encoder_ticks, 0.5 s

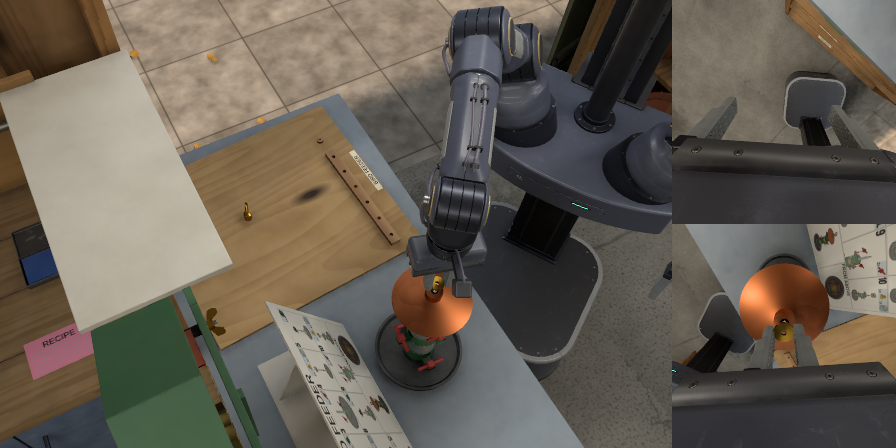R joints -19 50 -1 49 -18 88 -22, 600 -91 314, 0 0 -100, 67 -74 0, 22. L joints -8 12 -9 98 -19 70 5, 424 282 301, 0 0 -100, 0 -100 0, 110. Torso joints 585. Base. Camera 1114 30 1306, -45 -27 -85, -53 85 0
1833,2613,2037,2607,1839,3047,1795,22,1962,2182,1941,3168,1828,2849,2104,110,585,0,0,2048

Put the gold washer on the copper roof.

1840,2616,2036,2643,1838,3007,1800,0,1962,2181,1941,3168,1828,2849,2104,110,585,0,0,2048
